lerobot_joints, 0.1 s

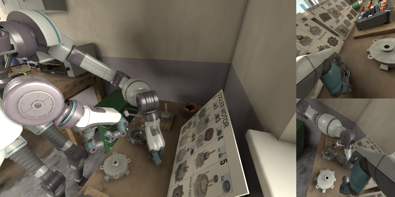R joints 76 54 -52 127 69 -69 9, 592 -107 196, 0 0 -100, 58 82 1, 21, tips 24 29 134, 25 87 136, 8 54 93. L joints 65 31 -52 100 50 -67 -1, 702 15 6, -3 4 -100, -62 79 5, 12, tips 24 -34 134, 26 -79 136, 9 -55 82. Torso joints 458. Base. Camera 811 -359 535, -27 82 -51, 96 28 -4
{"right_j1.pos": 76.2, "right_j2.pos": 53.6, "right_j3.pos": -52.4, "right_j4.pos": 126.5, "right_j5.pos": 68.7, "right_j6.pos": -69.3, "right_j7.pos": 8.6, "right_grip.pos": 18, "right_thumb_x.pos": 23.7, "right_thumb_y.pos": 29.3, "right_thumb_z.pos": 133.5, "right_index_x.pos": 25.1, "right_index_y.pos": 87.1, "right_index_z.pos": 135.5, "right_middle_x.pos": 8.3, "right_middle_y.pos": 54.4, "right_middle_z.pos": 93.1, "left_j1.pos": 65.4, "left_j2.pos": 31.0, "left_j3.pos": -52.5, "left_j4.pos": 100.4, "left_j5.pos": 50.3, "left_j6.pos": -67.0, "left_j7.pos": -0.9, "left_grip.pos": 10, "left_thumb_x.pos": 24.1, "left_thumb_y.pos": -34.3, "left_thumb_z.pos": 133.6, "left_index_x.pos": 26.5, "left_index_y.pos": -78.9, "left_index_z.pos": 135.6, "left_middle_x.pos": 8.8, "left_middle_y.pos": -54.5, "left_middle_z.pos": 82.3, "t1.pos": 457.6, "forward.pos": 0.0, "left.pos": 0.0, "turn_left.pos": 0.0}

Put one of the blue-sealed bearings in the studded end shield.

{"right_j1.pos": 76.2, "right_j2.pos": 53.6, "right_j3.pos": -52.4, "right_j4.pos": 126.6, "right_j5.pos": 68.7, "right_j6.pos": -69.3, "right_j7.pos": 8.7, "right_grip.pos": 18, "right_thumb_x.pos": 23.7, "right_thumb_y.pos": 28.8, "right_thumb_z.pos": 133.4, "right_index_x.pos": 24.9, "right_index_y.pos": 86.6, "right_index_z.pos": 134.9, "right_middle_x.pos": 8.1, "right_middle_y.pos": 54.4, "right_middle_z.pos": 92.9, "left_j1.pos": 65.6, "left_j2.pos": 31.0, "left_j3.pos": -52.4, "left_j4.pos": 100.7, "left_j5.pos": 50.4, "left_j6.pos": -67.4, "left_j7.pos": -0.7, "left_grip.pos": 0, "left_thumb_x.pos": 25.3, "left_thumb_y.pos": -46.1, "left_thumb_z.pos": 128.4, "left_index_x.pos": 28.3, "left_index_y.pos": -66.9, "left_index_z.pos": 130.4, "left_middle_x.pos": 8.8, "left_middle_y.pos": -54.5, "left_middle_z.pos": 79.4, "t1.pos": 457.6, "forward.pos": 0.1, "left.pos": -0.1, "turn_left.pos": 0.0}
